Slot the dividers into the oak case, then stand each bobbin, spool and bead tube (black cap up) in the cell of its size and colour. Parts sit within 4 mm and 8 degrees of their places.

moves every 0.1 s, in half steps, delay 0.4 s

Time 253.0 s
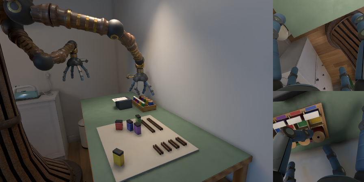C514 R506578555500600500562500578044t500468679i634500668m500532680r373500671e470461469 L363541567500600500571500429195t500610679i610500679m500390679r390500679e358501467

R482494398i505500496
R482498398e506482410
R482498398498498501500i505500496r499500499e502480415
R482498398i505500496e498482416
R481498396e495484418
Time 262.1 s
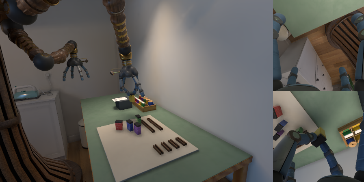C514 R489558477509600498582494557018t500481679i632500669m500519680r375500673e469426396 L363541567500600500571500429195t500610679i610500679m500390679r390500679e358501468

R507496607502508496500
R506498606502508496500
R506498606501508494500e505526599
R506498606501508494500e500524600
R507498607502508496500e495528596
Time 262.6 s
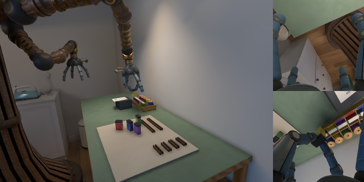C514 R492559510510599498587492549018t500481679i632500669m500519680r375500673e476434426 L363541567500600500571500429195t500610679i610500679m500390679r390500679e358502468

R507504603502508496500e490532595
R504524588502508496500e486540590
R503540567502506496500
R500544533
R500538507
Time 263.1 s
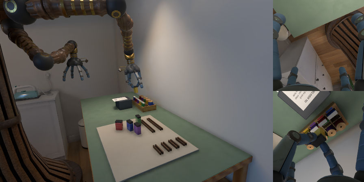C514 R495559536513599497590489542018t500481679i632500669m500519680r375500673e476439447 L363540567500600500571500429195t500610679i610500679m500390679r390500679e358501468

R499520498
hold
hold
hold
R496514498499500498500
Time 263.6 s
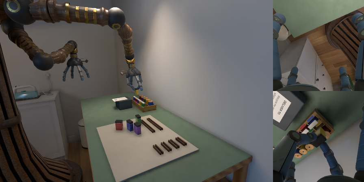C514 R496569551514599497592488538018t500481679i632500669m500519680r375500673e473449462 L363541567500600500571500429195t500610679i610500679m500390679r390500679e358501467

R496528498
R496534498499502498500e494524516
R497532499e493520519
R494520502e495520510
R492508503e496514505
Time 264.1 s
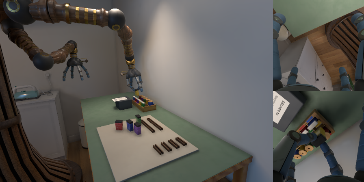C514 R496571551515599498592487538018t500481679i632500669m500519680r375500673e473450462 L362541567500600500571500429195t500610679i610500679m500390679r390500679e358501468

R491504501
R493504500
R497504499499500503500
R504506500502500506500
R508508497503500512500
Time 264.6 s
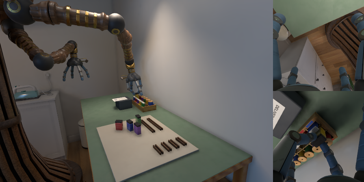C514 R495578551515599497592487537018t500481679i632500669m500519680r375500673e472455465 L363541567500600500571500429195t500610679i610500679m500390679r390500679e358501468

R511510495503500519500
R511506498504500517500
R504502500502500511500
R500498500
hold
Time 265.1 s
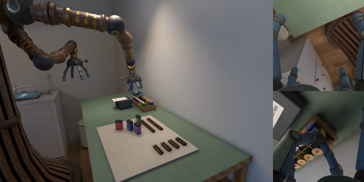C514 R496581551508600498593493537018t500481679i632500669m500519680r375500673e471460463 L363541567500600500571500429195t500610679i610500679m500390679r390500679e358501467

hold
hold
Rt500505498m500492496r501500500
R497496499t500502499m500497499
R497494499t500499500m500501500r499500500
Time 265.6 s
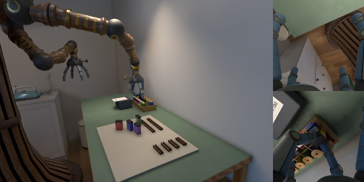C514 R497582551501600499593499537018t500481679i632500669m500519680r375500673e471462463 L363541567500600500571500429195t500610679i610500679m500390679r390500679e358501468

R497490499t500499500r499500500
R497478499t500498500m500502500
R498466497t500498500m500502500e504480495
R498452478t500495499i503500498m500506499r497500498e511468476
R499448453i508500494m500506499r488500492e515462450
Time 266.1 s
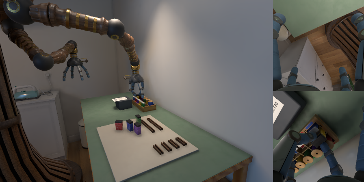C514 R497581551501600499593499537021t500479680i632500669m500520680r375500673e471461463 L363541567500600500571500429195t500610679i610500679m500390679r390500679e358501468

R497460426i508500493m500504499r485500490e517468430
R497478407i510500492r485500489e515476419
R499492398i505500496r490500492e509482411
R499498396499500503500r493500494e505488411
R499498398i505500496e500488412
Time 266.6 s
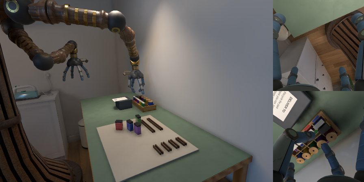C514 R498571544502600499593499537031t500474679i636500666m500525679r369500669e474454456 L363541567500600500571500429195t500610679i610500679m500390679r390500679e358501467

R497498400i504500496e497488418
R499498398e492486414
R499498398i504500496e489488417
R498498397i503500497e486486419
R498498397e482488421
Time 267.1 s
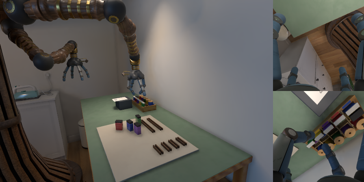C514 R498570516501600500593499537032t500474679i643500661m500526679r355500658e477447430 L363541567500600500571500429195t500610679i610500679m500390679r390500679e358501468

R499498398e479488419
R497498400i503500497e476488423 Le503496501
R497498400e475490424
R499496398500502500500i503500497e470486427
R498502397i503500497e467492431
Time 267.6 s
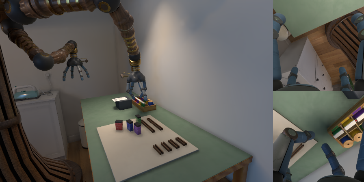C514 R498570487501600500593499537032t500474679i641500662m500526679r355500658e473442406 L363540567500600500571500429195t500610679i610500679m500390679r390500679e358501468

R497504400i503500497e467492433 Le500500500
R499516413i503500497e472508449
R499530429i503500497e480516465
R496540460
R500532488500500500500i505500496
